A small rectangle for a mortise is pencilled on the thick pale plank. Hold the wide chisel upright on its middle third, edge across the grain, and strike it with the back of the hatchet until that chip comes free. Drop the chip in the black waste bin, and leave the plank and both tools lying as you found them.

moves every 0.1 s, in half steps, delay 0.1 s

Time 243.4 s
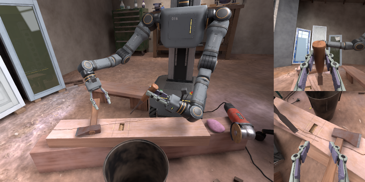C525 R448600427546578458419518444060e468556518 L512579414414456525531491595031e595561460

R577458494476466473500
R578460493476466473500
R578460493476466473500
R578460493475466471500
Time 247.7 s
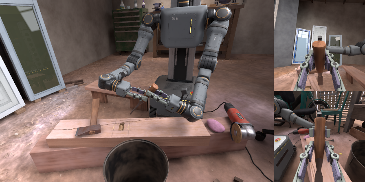C525 R504586417592526472468509405032e488565506 L512579414414456525532491594031e595561460

hold
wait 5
L501496502500500500527
hold
hold
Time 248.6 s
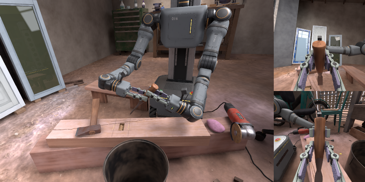C525 R504586417592526472469509405031e488565506 L512579414414456525532491595032e595561460

hold
hold
hold
hold
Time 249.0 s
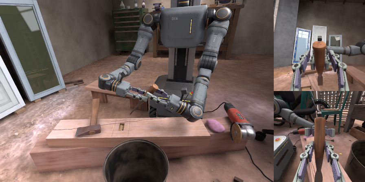C525 R504586417592526472469508405031e488565506 L512579414414456525532491594058e595561461

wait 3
L510500499
L527502495
L550506488500498500500
L574506481500496500500
R503502500500498506500 L593500472500490500500
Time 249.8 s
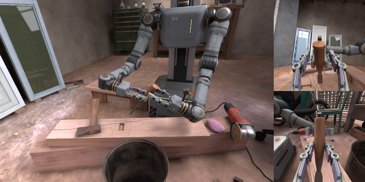C525 R504586417592525472469508405031e488565506 L515579413414456525531491595058e596562461

R505512496500492516500 L609492466500484500500
R508524491502484527500 L616480463500476503500
R511534488503478534500 L618472461500472503500
R518542484503476540500 L619468460500470503500
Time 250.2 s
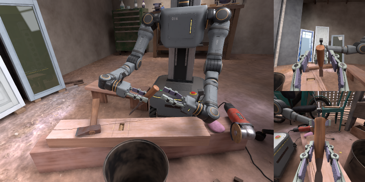C525 R505589416591534477473506404031e489563501 L533579407411457516522491597058e610571469

R524550485501478544500 L619468460501470502500
R530554482501478547500 L618468459501470502500
R533556480502478546500 L615468461500470503500
R534554478504478544500 L602470465500474503500
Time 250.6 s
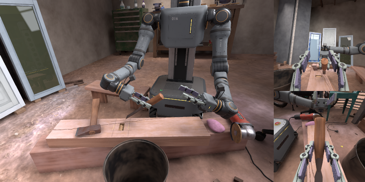C525 R508597414583555489485502401031e495561493 L552574400410457501506491599058e625574475

R533550480506478543500 L581476472500480503500
R534548481504476544500 L554484480500486503500
R535546483504476544500 L531492489
R538548483498474544500
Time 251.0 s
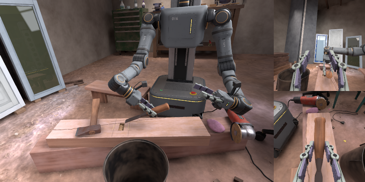C525 R513605410571571499496503400031e500558487 L564571396410456492495491600058e633574477

R541550483494476542500
R535548485490480535500
R526542490490486525500
R515538495
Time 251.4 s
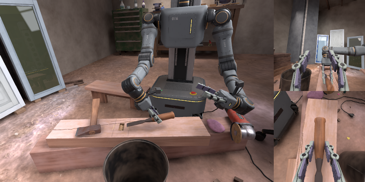C525 R520615407550586506510502401031e511556482 L566571395411456491494491599058e634574477

R506534498 L498496501
R502530499498500504500
R500526500
R500518500500500503525
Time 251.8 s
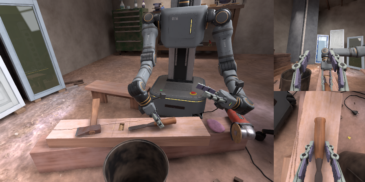C525 R521621407547588505512500401031e512556482 L566570395411456491494491599058e634574477

R498510501
R498502501500500500500
hold
hold
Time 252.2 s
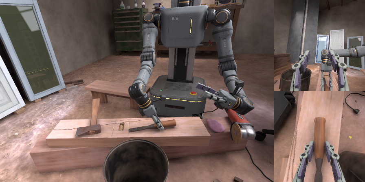C525 R521623407546589506512500401042e512555481 L566570395411456491494491599058e634574477

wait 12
L500498500
hold
hold
L498498501
hold
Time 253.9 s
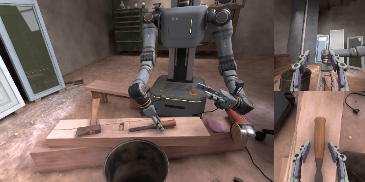C525 R521623407546588506512500401056e512555481 L566571395411456491494491599058e634573477

hold
R501480502
R498460501500500500540
R488438505500502503540
R471430509500502506540
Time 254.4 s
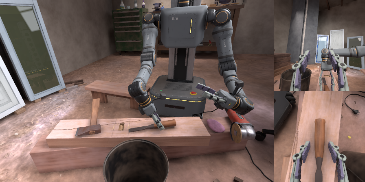C525 R521618407546589505512500401057e512556482 L566571395411456491494491599058e633574477

R439446518499504514540
R406468529501506520540
R381488534502508527500
R371498538502510530500
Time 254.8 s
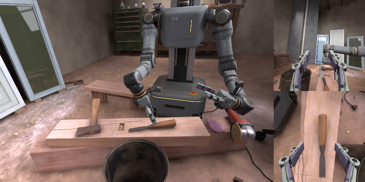C525 R508612410537593504509501400103e509560486 L566571395411456491494491599058e633574477

R368502538502510530500
R368504538502510530500
R370506536502508530500
R377510535501508528500
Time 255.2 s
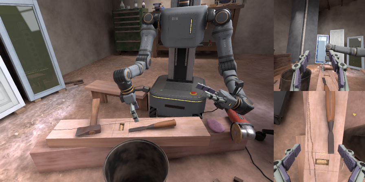C525 R487612416522597503503503400105e502561491 L566571395411456491494491599058e633574477

R397520528501506523500
R423532522502504517500
R451544514501502510500
R470550508500502506500
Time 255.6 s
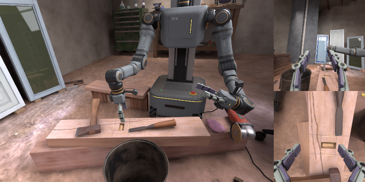C525 R473617420512599503500504400105e497562493 L565571395411456491494491599058e633574477

R483550504
R489546502
R494530500
hold
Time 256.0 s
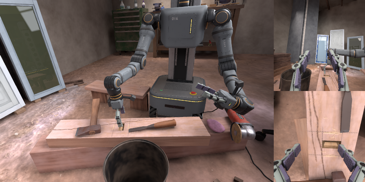C525 R471625420511599503499504400105e496561493 L565571395411456491494491599058e633574477

hold
R500498500498500501500
hold
hold
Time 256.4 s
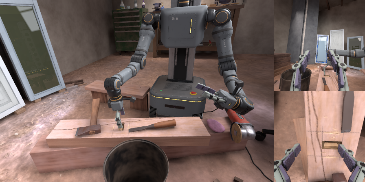C525 R470626420510599503499503400105e496561493 L565571395411456491494491599058e633574477

hold
R500504503
R501510504
R502516506
R502518506
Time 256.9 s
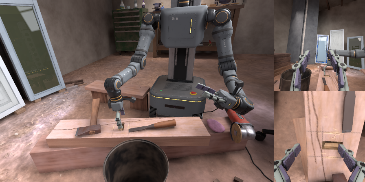C525 R471627421510599503499503400105e496561494 L565571395411456491494491599058e633574477

R502516506
R501514507501500502500
R502508511
R502504514
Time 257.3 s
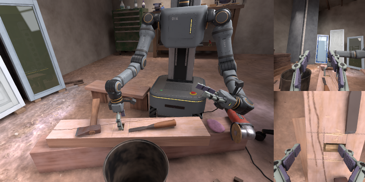C525 R471629421510599503499503400106e496562494 L566570395411456491494491599058e633574477

R500500516
R501496513502500499500
R500494503
R499492493
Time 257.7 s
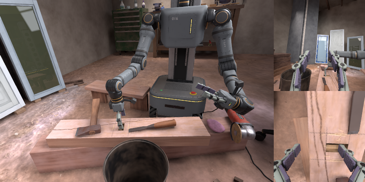C525 R471629423510599503499503400106e496563496 L565571395411456491494491599058e633574477

R500494484
R501496483
R501496486
hold
